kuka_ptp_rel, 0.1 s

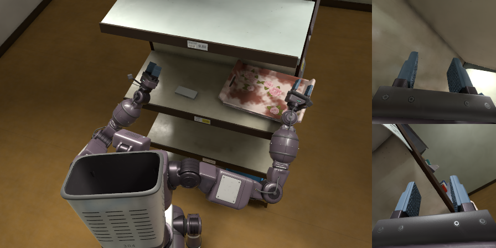R joints -3 63 51 96 -18 -13 -76, 521 -792 1216, 78 -47 41, -31 -86 -41, 52. L joints 71 18 -32 104 -52 -23 -68, 694 -88 1241, 59 -49 64, -79 -51 33, 52. Torso joints 163. Camera -509 -361 2459, 57 8 -82, -1 -99 -11

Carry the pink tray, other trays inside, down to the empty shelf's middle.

R: PTP_REL {A1 -0.70, A2 0.27, A3 0.25, A4 -1.59, A5 0.64, A6 3.01, A7 0.60}
L: PTP_REL {A1 1.42, A2 0.35, A3 -0.58, A4 0.02, A5 3.64, A6 -2.81, A7 -0.79}
